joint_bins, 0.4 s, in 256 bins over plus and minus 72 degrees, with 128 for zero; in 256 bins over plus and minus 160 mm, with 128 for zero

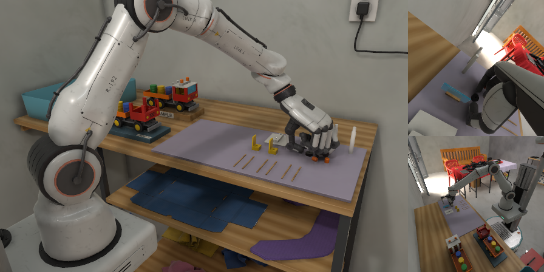R joints 19 30 91 -61 62 78, 638 -319 8, 0 1 -100, 4 -100 -1, 17, tips 25 39 155, 24 93 157, 9 62 106, -14 58 93, -30 55 85. Torso joints 375. Base. Camera -258 -545 465, 76 51 -40, 55 -84 -3

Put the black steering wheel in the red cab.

128 128 128 128 128 129 16 128 135 128 129 124 128 128 128 128 128 128 128 128 128 128 128 128 128 128
